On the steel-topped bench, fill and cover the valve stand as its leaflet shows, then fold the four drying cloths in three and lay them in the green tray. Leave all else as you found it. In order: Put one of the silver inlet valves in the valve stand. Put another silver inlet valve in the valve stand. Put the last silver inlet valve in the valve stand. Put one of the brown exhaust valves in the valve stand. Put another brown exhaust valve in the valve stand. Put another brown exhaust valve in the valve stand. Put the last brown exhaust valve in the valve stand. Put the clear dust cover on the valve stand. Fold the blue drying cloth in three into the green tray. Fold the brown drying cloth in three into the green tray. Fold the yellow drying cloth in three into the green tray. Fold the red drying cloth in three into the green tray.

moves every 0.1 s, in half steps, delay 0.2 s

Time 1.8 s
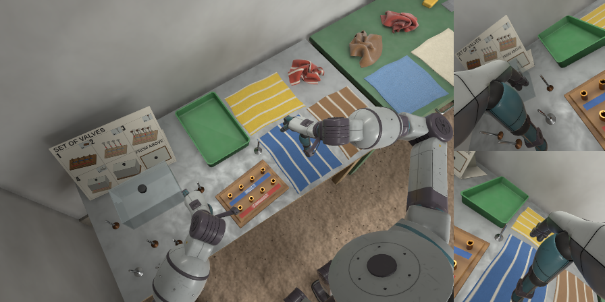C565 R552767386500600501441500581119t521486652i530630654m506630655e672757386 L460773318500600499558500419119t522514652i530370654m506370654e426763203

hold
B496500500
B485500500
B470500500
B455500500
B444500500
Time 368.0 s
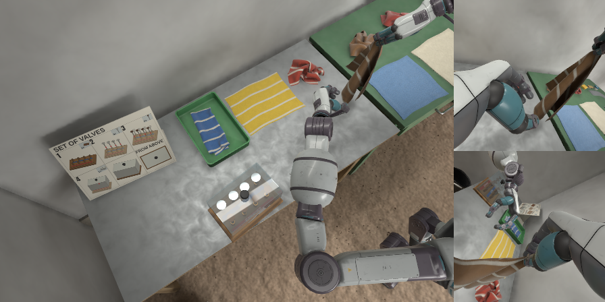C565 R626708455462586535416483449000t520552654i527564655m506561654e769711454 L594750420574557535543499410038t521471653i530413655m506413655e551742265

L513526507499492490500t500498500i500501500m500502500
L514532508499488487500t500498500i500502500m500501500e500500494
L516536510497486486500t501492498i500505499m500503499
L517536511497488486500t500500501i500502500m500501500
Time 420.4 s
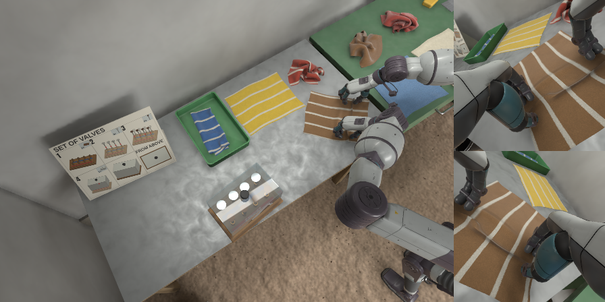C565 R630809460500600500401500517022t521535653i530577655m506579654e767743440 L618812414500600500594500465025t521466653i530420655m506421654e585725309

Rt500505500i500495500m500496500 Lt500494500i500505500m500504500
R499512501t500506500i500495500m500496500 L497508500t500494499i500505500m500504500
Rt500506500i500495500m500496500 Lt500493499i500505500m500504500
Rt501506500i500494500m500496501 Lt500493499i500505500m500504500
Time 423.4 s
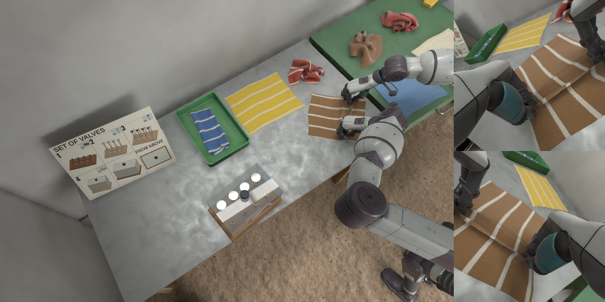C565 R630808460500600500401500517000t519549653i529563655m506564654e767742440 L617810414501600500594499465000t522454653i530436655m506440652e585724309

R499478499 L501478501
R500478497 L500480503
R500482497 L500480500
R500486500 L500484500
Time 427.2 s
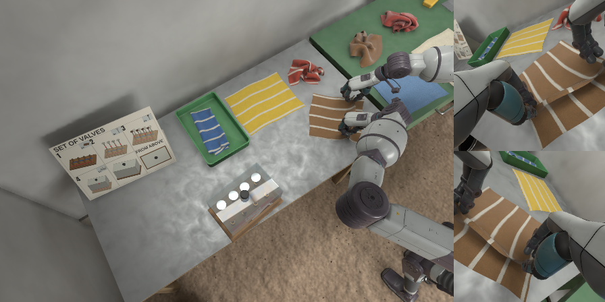C565 R630804459500600500401500517020t522538653i530578655m506578654e767741440 L618804414500600500594499465000t522454653i530436655m506440652e585722308

Ri500499500
Rt500501500
hold
R500500500
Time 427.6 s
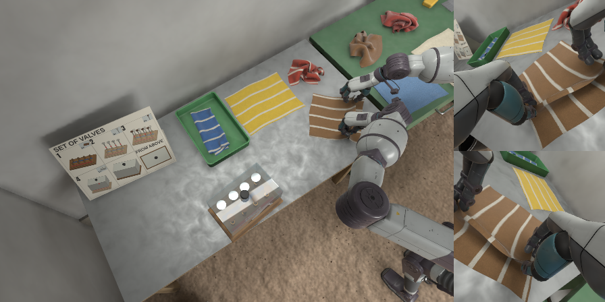C565 R630805459500600500401500517019t522538653i530578654m506577655e767740440 L618804414500600500594499465000t522454653i530436655m506440652e585722308

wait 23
Lm501505498
hold
hold
hold
hold
hold
hold
hold
hold
hold
hold
hold
hold
hold
hold
hold
hold
hold
hold
hold
hold
hold
hold
R500502500
R500504500t500505499i500497499m500498499
R500506500t500501500i500499500m500499500
Rt500504500i500496500m500496500
R500504500m500496501
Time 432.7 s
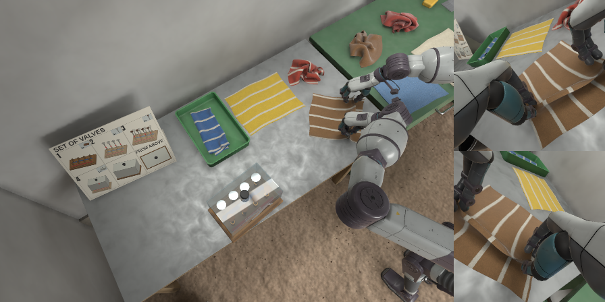C565 R630805459500600500401500517016t522540653i530577654m506577654e767741440 L618804414500600500594499465000t522454653i530436655m506440652e585722308

Rt500503500i500496500m500495500
Rt500504500i500496500m500495500
Ri500496500m500494499
Rt499503500i500496500m500495500
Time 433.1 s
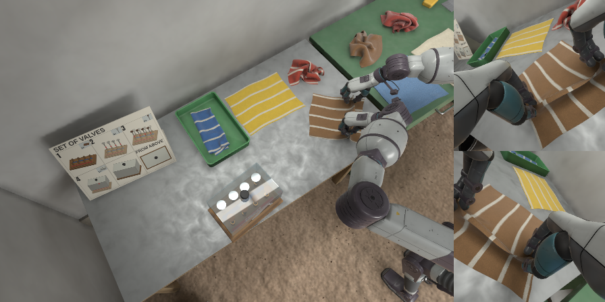C565 R630806459500600500401500517009t522543653i530573654m506572655e767741440 L618804414500600500594499465000t522454653i530436655m506440652e585722308

Rt499504500i500495500m500495500
Ri500495500m500496500
Rt500504500i500495500m500495500
Rt500504500i500495500m500495500
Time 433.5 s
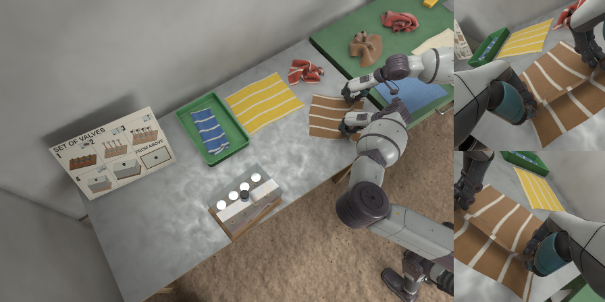C565 R630806459500600500401500517000t521547653i530568655m506566655e767741440 L618804414500600500594499465000t522454653i530436655m506440652e585722308

Rt500506500i500494499
Rt501504499m500499499
Rt502516495i499489496m500494497
Rt503527490i499482493m501490495
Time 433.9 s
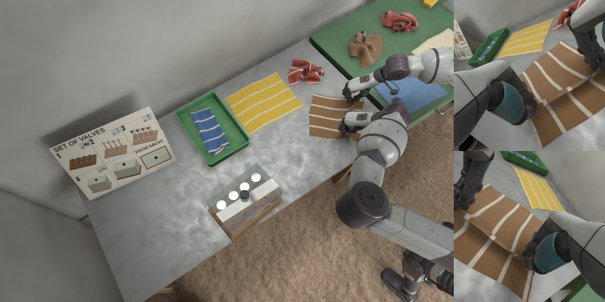C565 R630806459500600500401500517000t521547655i530565656m506563656e767741440 L618804414500600500594499465000t522454653i530436655m506440652e585722308

Rt504534486i499477490m501488494
hold
hold
Ri500478490
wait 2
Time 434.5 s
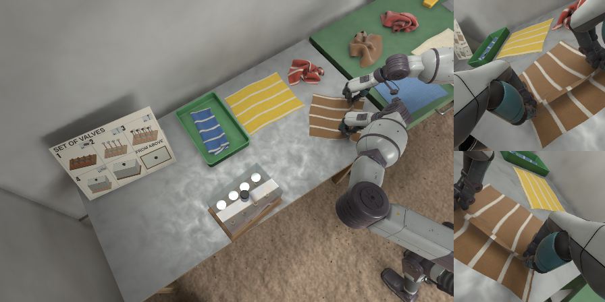C565 R630806459500600500401500517000t520548654i528564655m506561655e767741440 L618804414500600500594499465000t522454653i530436655m506440652e585722308

hold
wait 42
R499494501 L499496501
R497486500 L499490501e504486501
R497476500499500501500 L499482501501500501500e504484501
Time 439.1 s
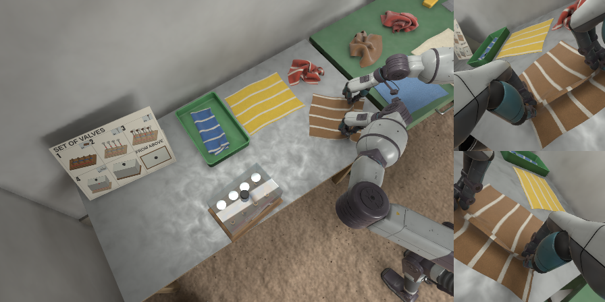C565 R630806459500600500401500517000t521548654i531563655m506561655e767741440 L618804414500600499594499465000t522454653i530436655m506440652e585722308

R497470500 L499474501
R494462503500500503500 L496468501500500503500
R493458501 L494464503500498503500
R493452501500498503500 L494462503501498504500
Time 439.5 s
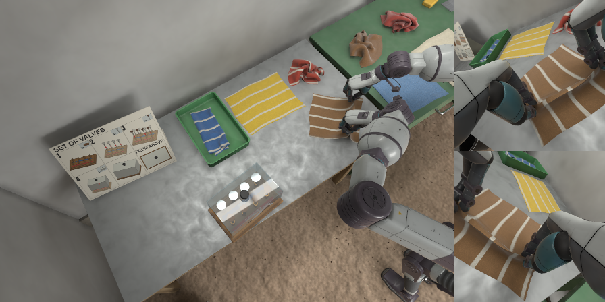C565 R629800459499600500401499516000t521548654i531563655m506561655e767739440 L617799415499600500594501465000t522454653i530436655m506440652e585719308

R493452501500498503500e501476499 L494462503
R494454503500500503500 L494460503501500504500e504476496
R494454503 L496460504e506474497
R494452503500500503500 L497460506501500504500e506474497
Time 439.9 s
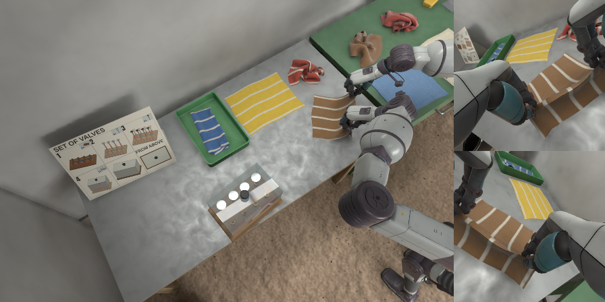C565 R627791460497600500401497516000t521548654i531563655m506561655e767735440 L616791415497600501594503466000t522454653i530436655m506440652e586715307

R493452504501500504500 L497460506
R496454507501500504500 L499458507501498504500
R497454508501498504500 L500456508501498504500
R501454510500498506500 L503458508501498507500
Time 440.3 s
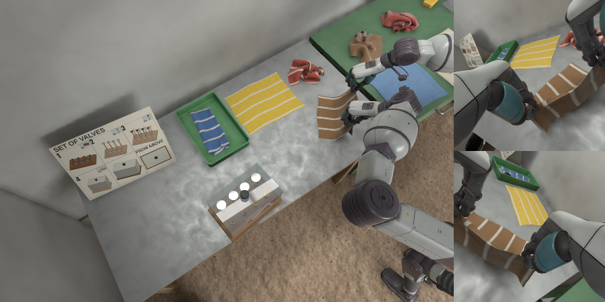C565 R626781461495600501401495516000t521548654i531563655m506561655e767732440 L615783416495600502594506466000t522454653i530436655m506440652e587711307

R501456513500500506500e507484499 L504456510501500507500e511472506
R501454513500500506500e507482499 L506454511501500507500e513470507
R501452513501500504500e504482499 L504454513501498507500e513470507
R503454511500500506500e510488499 L503458511501498507500
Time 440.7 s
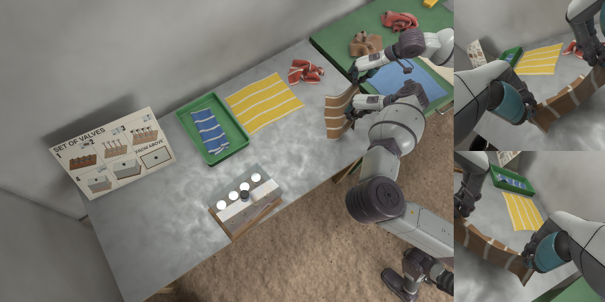C565 R626772463491600501402491515000t521548654i531563655m506561655e768729440 L616774419490599503594510467000t522454653i530436655m506440652e589706308

R503456514500498506500 L504454513503498506500
R504456516500498506500 L504454513503500506500
R503456514501500504500 L504456513501500507500
R503458514503500506500 L506458514501498507500
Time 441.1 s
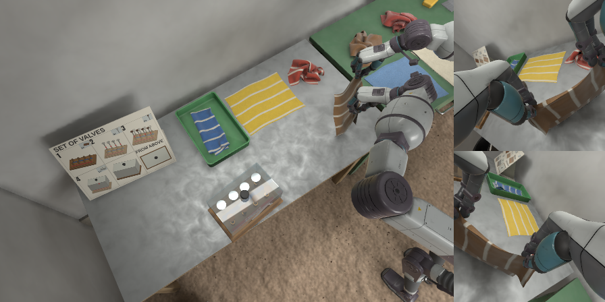C565 R627763465488599501402488514000t521548654i531563655m506561655e769727439 L616765421486599505594515468000t522454653i530436655m506440652e592701310

R506460517501500507500 L510458516503498506500
R510462521 L513464518503498506500e520478517
R516468524500500503500e510490499 L514468523503500506500e523476520
R518472527500498503500e508492500 L520472528501500504500
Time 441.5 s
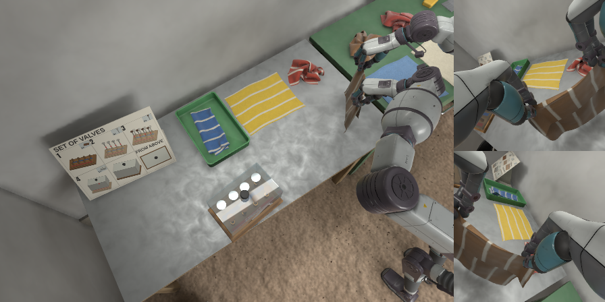C565 R628754469484599502402484514000t521548654i531563655m506561655e770726439 L617757424482598506593519469000t522454653i530436655m506440652e595697313

R521476530501498504500e517496500 L523476531501500504500
R524480532501500504500e516502501 L527480532
R526482534500500503500e513502501 L528482534501500504500
R527482535500500503500e513502501 L528480534501500504500
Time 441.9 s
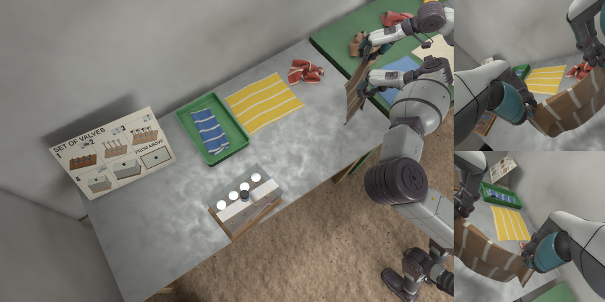C565 R632749474481598502403481513000t521548654i531563655m506561655e773725439 L622752430479598506593522469000t522454653i530436655m506440652e600694319

R527486535500500503500e513504501 L528484534501498504500
R527482535500500503500e514500500 L527482535
R527480535500500503500e511496500 L528482534501500504500
R527480535 L527480532501500504500
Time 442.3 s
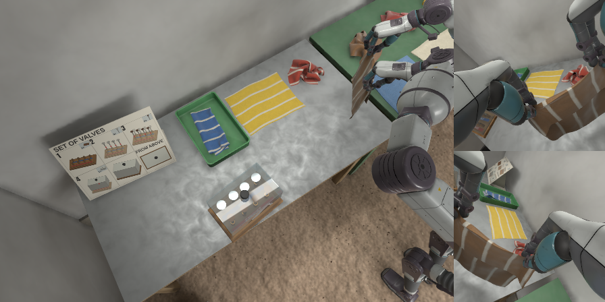C565 R637746482480598502403479513000t521548654i531563655m506561655e775725440 L627748437477597507592524470000t522454653i530436655m506440652e607692326

R526484534500500503500 L528484531501500504500
R524486532 L524484532503500503500
R523488531501500501500 L524486530
R520486525501500501500 L520486525501500501500
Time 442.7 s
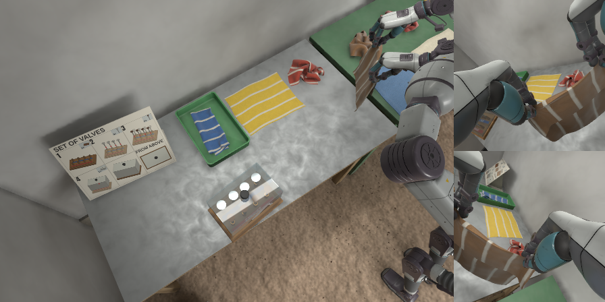C565 R642742488478597502403478513000t521548654i531563655m506561655e777726440 L633744444474596508592527471000t522454653i530436655m506440652e613691332

R516486521 L518488521500500503500e524492518
R514490517 L514490517e521492516
R511492514501500501500 L513492516503500503500e518492513
R509494511 L509494511
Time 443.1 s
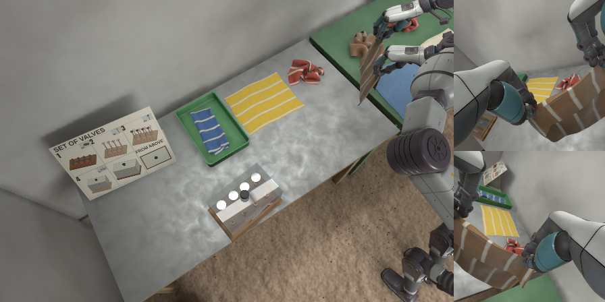C565 R645740493477597503404477512000t521548654i531563655m506561655e778725440 L636742449473596508591528471000t522454653i530436655m506440652e618690337

R504496507 L506496508
R501498504 L503498503500500500500
hold
R500500500 L500500500
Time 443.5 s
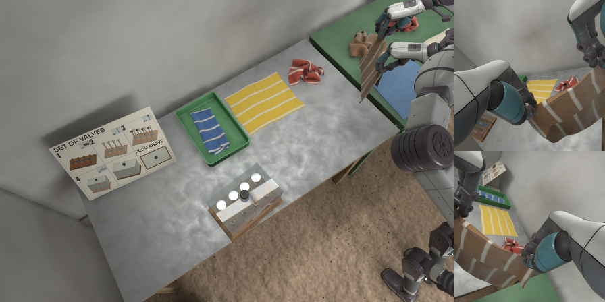C565 R647739495476597503404476512000t521548654i531563655m506561655e778726440 L637741450472596509591529471000t522454653i530436655m506440652e619689338

R500500500499500501500
hold
hold
hold
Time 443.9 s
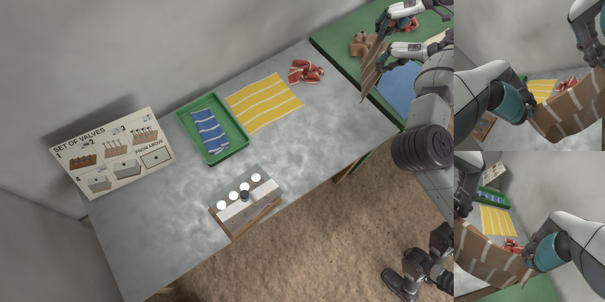C565 R647739495476597503404476512000t521548654i531563655m506561655e778726440 L637741450472596509591529471000t522454653i530436655m506440652e619689338

hold
hold
hold
hold
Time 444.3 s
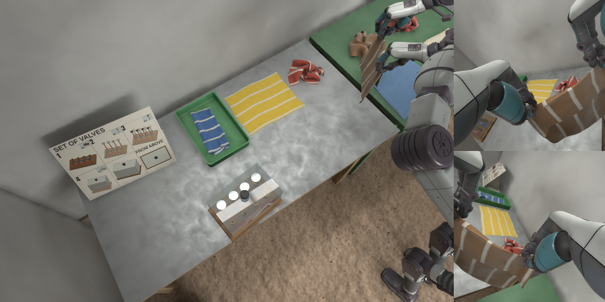C565 R647739495476597503404476512000t521548654i531563655m506561655e778726440 L637741450472596509591529471000t522454653i530436655m506440652e619689338

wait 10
B502500502
B508498508
R500500500 B518496518
B529494529
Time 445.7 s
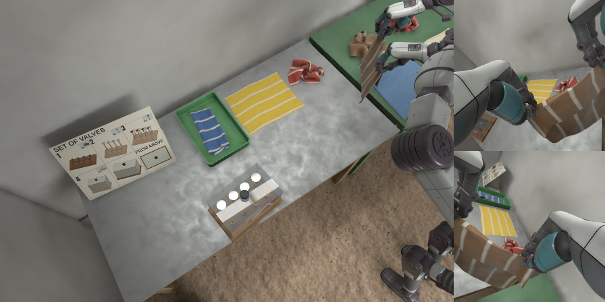C565 R646739495476597503404475512000t521548654i531563655m506561655e776726441 L637741450472596509591529472000t522454653i530436655m506440652e618689338

B539493538
B548492547
L494504503499500499500 B556491555
B563490562
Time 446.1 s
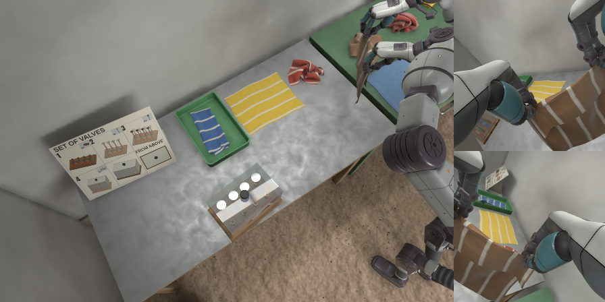C565 R622738497475597501403475504000t521548654i531563655m506561655e753726456 L617741451471596507593529479000t522454653i530436655m506440652e606689338

B568489566
B571489570
Ri497480491 B572489572
B573489572
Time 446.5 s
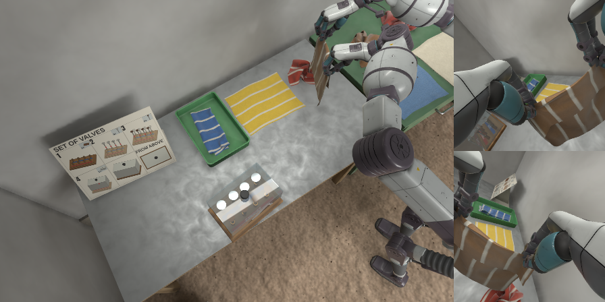C565 R572738494476597496404475487000t521548654i531562655m506561655e707726477 L575741448471596501596529496000t522454653i530436655m506440653e583689334

B571489570
B568489567
B563490563
B558490557
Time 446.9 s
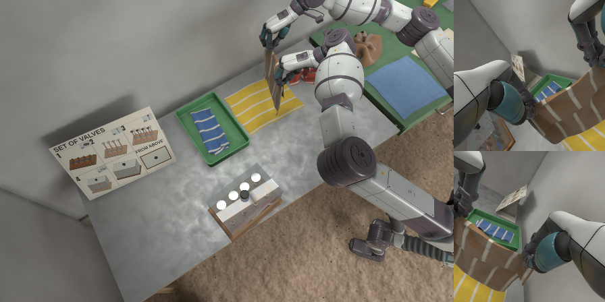C565 R517739480477597491408476468000t521548654i531562655m506561655e652726490 L528741436472596495595529515000t521454653i530436655m506439653e560689326

B550491550
B542493541
B532494532
B521496521
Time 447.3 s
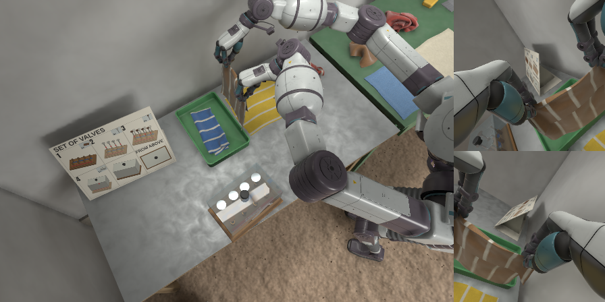C565 R476739462479597488414476454000t520548654i531562655m506561655e612726492 L494742420473596491591528529000t521454653i530436655m506439653e544689316

B510498511
hold
hold
hold
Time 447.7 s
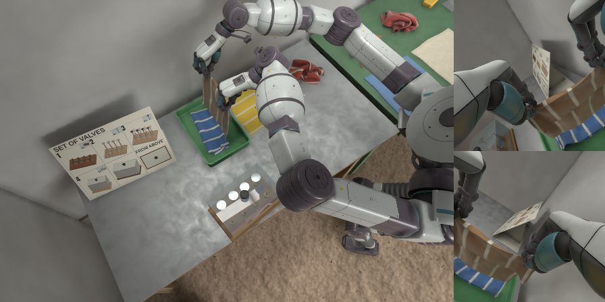C565 R463739454480597487417476450000t520548654i531562655m506561655e601726492 L483742413474596490590528534000t521454653i530436655m506439653e539689313

hold
hold
hold
hold
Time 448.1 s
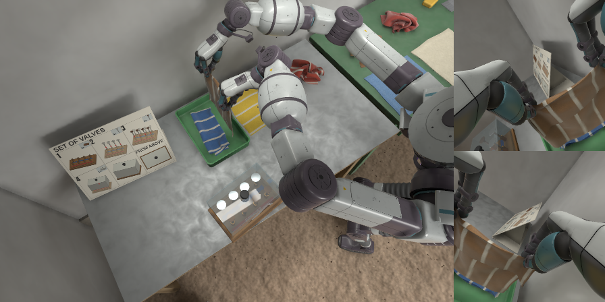C565 R464739454479597487417476450000t520548654i531562655m506561655e601726492 L484741413473596490589529534000t521454653i530436655m506439653e540689314

L503498500
hold
hold
hold
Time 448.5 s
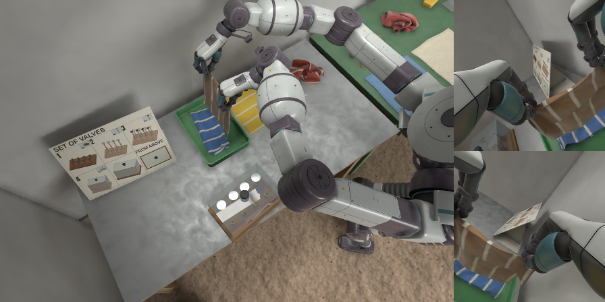C565 R464739454479597487417476450000t520548654i531562655m506561655e601726492 L484741413473596490589529534000t521454653i530436655m506439653e540689314

hold
hold
hold
hold
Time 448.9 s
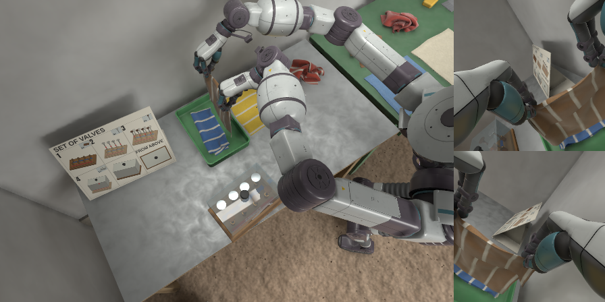C565 R464739454479597487417476450000t520548654i531562655m506561655e601726492 L484741413473596490589529534000t521454653i530436655m506439653e540689314

hold
hold
hold
hold
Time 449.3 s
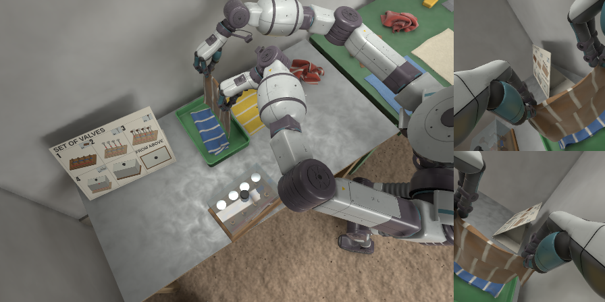C565 R464739454479597487417476450000t520548654i531562655m506561655e601726492 L484741413473596490589529534000t521454653i530436655m506439653e540689314

hold
hold
hold
hold
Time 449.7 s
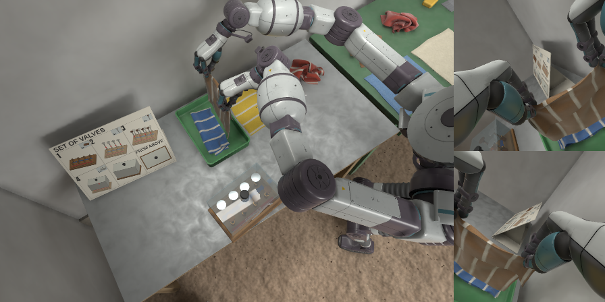C565 R464739454479597487417476450000t520548654i531562655m506561655e601726492 L484741413473596490589529534000t521454653i530436655m506439653e540689314

hold
hold
hold
hold
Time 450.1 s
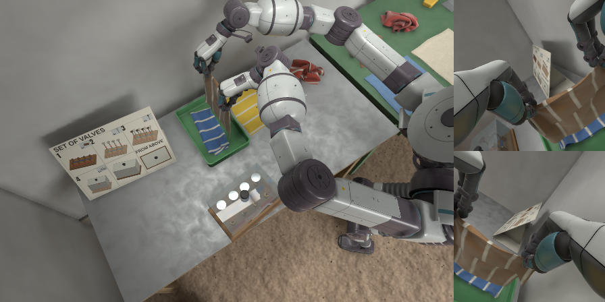C565 R464739454479597487417476450000t520548654i531562655m506561655e601726492 L484741413473596490589529534000t521454653i530436655m506439653e540689314

hold
hold
hold
hold
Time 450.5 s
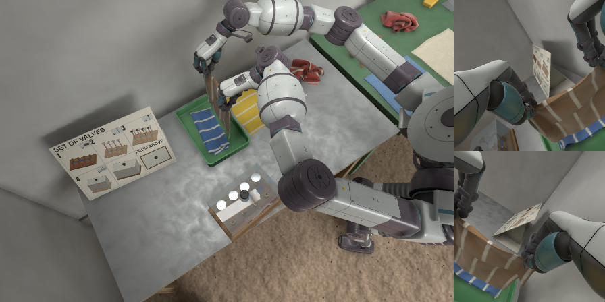C565 R464739454479597487417476450000t520548654i531562655m506561655e601726492 L484741413473596490589529534000t521454653i530436655m506439653e540689314

hold
hold
hold
hold
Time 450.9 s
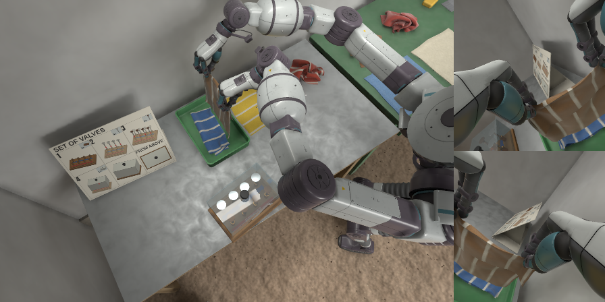C565 R464739454479597487417476450000t520548654i531562655m506561655e601726492 L484741413473596490589529534000t521454653i530436655m506439653e540689314

hold
hold
hold
hold
hold
